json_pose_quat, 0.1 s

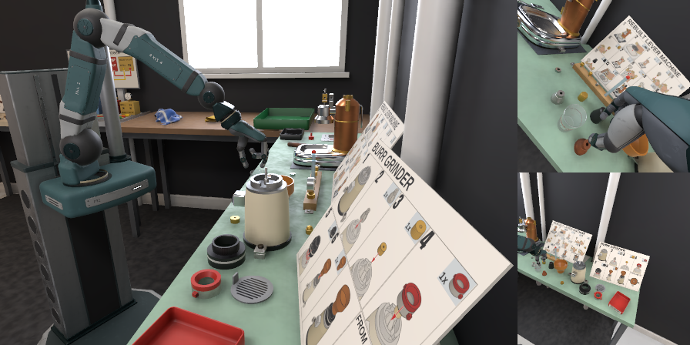R 472 315 904, 0 0 -100, 81 58 0, 19, tips 16 23 124, 15 72 126, 6 43 74. Base. Camera 1123 -459 1225, -60 73 -33, 78 63 -2
{"arm": {"position": [0.472, 0.315, 0.904], "rotation": [0.001, 0.457, 0.890, 0.002], "gripper": 0.019, "thumb": [0.016, 0.023, 0.124], "index": [0.015, 0.072, 0.126], "middle": [0.006, 0.043, 0.074]}, "base": [0.000, 0.000, 0.000]}

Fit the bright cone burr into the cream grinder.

{"arm": {"position": [0.459, 0.365, 0.914], "rotation": [0.000, 0.416, 0.909, 0.002], "thumb": [0.015, 0.023, 0.124], "index": [0.015, 0.071, 0.126], "middle": [0.006, 0.044, 0.074]}}
